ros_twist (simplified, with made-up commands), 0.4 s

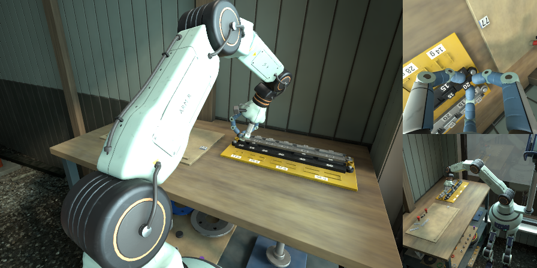R -21 -598 65, 43 -1 -90, 43 -88 22, 16, tips 0 -18 132, 11 6 132, -15 9 132. Base. Camera -267 171 414, 43 -81 -40, -88 -47 0

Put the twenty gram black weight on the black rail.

twist: {linear: {x: -0.193, y: -0.032, z: -0.026}, angular: {x: 0.00, y: -0.01, z: 0.03}}
gripper: {position: 0.012}
thumb: {thumb_x: 0.000, thumb_y: 0.000, thumb_z: 0.000}
index: {index_x: 0.003, index_y: 0.000, index_z: 0.003}
middle: {middle_x: 0.000, middle_y: 0.000, middle_z: 0.000}
cmd_vel: {linear: {x: 0.000, y: 0.000}, angular: {z: 0.000}}
